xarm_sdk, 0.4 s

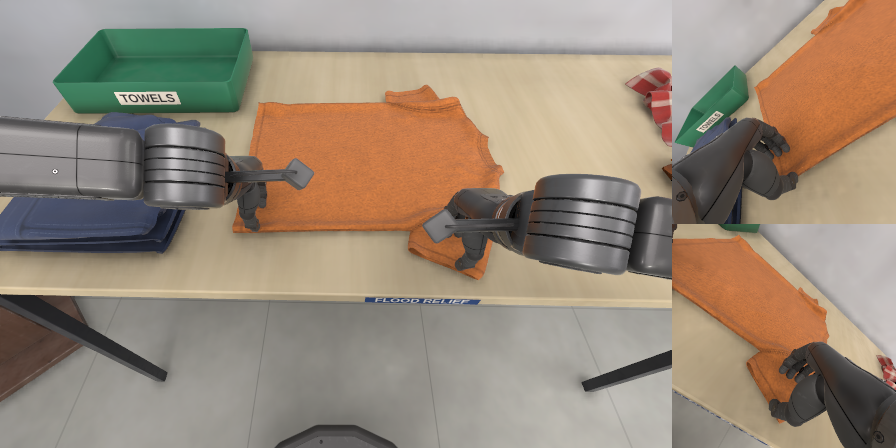R 426 -177 36, 0 0 -100, 100 2 0, 40, tips 15 20 124, 21 75 125, 4 75 125, -13 75 122, -28 78 109. L 491 127 34, 0 0 -100, -100 -2 0, 32, tips 15 -24 124, 21 -70 125, 4 -72 125, -13 -72 122, -27 -74 109. Base. Head 0 43. Camera 163 0 444, 60 0 -80, 0 -100 0
right.set_servo_cartesian([426.3, -177.3, 36.1, 179.9, -0.1, 91.1])
right.set_gripper_position(357)
right.move_thumb(15.0, 19.5, 124.1)
right.move_index(20.9, 74.8, 125.3)
right.move_middle(3.9, 74.9, 125.2)
right.move_ring(-12.7, 75.4, 121.5)
right.move_little(-27.6, 77.6, 109.5)
left.set_servo_cartesian([491.1, 127.2, 34.1, -179.8, 0.3, -88.8])
left.set_gripper_position(285)
left.move_thumb(15.4, -23.8, 124.2)
left.move_index(20.9, -70.0, 125.4)
left.move_middle(3.8, -71.9, 125.1)
left.move_ring(-12.7, -72.3, 121.6)
left.move_little(-27.5, -74.5, 109.3)
base.move(0.0, 0.0, 0.0)
head.move(0.1, 43.0)

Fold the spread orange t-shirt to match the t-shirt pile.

right.set_servo_cartesian([426.2, -177.6, 29.9, 179.8, -0.1, 91.0])
right.set_gripper_position(359)
right.move_thumb(15.2, 19.2, 124.1)
right.move_index(21.2, 75.3, 125.3)
right.move_middle(3.8, 75.4, 125.3)
right.move_ring(-12.8, 75.6, 121.4)
right.move_little(-27.5, 77.2, 109.5)
left.set_servo_cartesian([491.2, 127.7, 27.8, -179.8, 0.2, -88.8])
left.set_gripper_position(304)
left.move_thumb(15.3, -22.5, 123.9)
left.move_index(20.9, -72.0, 125.4)
left.move_middle(3.8, -71.7, 125.1)
left.move_ring(-12.7, -72.2, 121.6)
base.move(0.0, -0.2, 0.0)
